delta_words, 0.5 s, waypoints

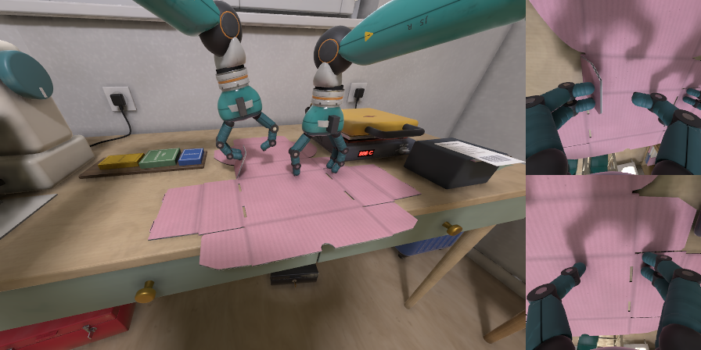R 130 210 380, 1 100 1, 97 -1 23, 80, tips 0 -49 145, 12 48 147, -12 48 147. L -26 175 387, 19 98 5, 95 -20 22, 47, tips 0 32 130, 12 -31 131, -12 -31 131. Base. Head 0 31. Camera 988, 0 52 85, 100 0 0

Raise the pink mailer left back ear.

R right 1 down 13 near 1 tipaway 0 open 5t500496500i500502500m500501501 L right 35 down 32 away 8 tipnear 2 tipleft 8 close 1t500500500i500501500m500501499 B500500500
